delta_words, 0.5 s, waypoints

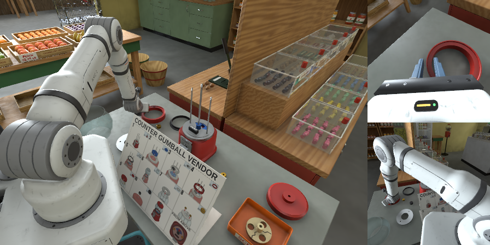R -231 680 957, 2 69 73, 100 0 -3, 26. Base. Camera 722, 1 63 78, 100 -2 0

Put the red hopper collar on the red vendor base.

R down 15 away 2 tipaway 0 B500500500
